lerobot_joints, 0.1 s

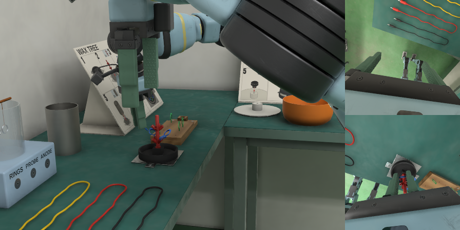R joints 141 31 -108 77 108 -92 8, 591 -227 102, -10 -8 -99, 58 -82 0, 21. L joints 161 48 -95 100 119 -108 55, 460 260 292, 0 0 -100, 0 -100 0, 110. Torso joints 310. Base. Camera 309 859 416, 17 -95 -26, -98 -17 -2
{"right_j1.pos": 141.1, "right_j2.pos": 31.1, "right_j3.pos": -108.2, "right_j4.pos": 77.2, "right_j5.pos": 107.7, "right_j6.pos": -92.4, "right_j7.pos": 7.6, "right_grip.pos": 19, "left_j1.pos": 160.9, "left_j2.pos": 48.4, "left_j3.pos": -94.7, "left_j4.pos": 99.9, "left_j5.pos": 119.4, "left_j6.pos": -108.2, "left_j7.pos": 55.3, "left_grip.pos": 100, "t1.pos": 310.1, "forward.pos": 0.0, "left.pos": 0.0, "turn_left.pos": 0.0}

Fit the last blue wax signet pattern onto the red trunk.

{"right_j1.pos": 139.9, "right_j2.pos": 29.9, "right_j3.pos": -109.1, "right_j4.pos": 76.3, "right_j5.pos": 108.2, "right_j6.pos": -92.7, "right_j7.pos": 5.7, "right_grip.pos": 16, "left_j1.pos": 160.8, "left_j2.pos": 48.4, "left_j3.pos": -94.8, "left_j4.pos": 100.0, "left_j5.pos": 119.4, "left_j6.pos": -108.1, "left_j7.pos": 55.3, "left_grip.pos": 100, "t1.pos": 310.6, "forward.pos": 0.0, "left.pos": 0.0, "turn_left.pos": 0.0}
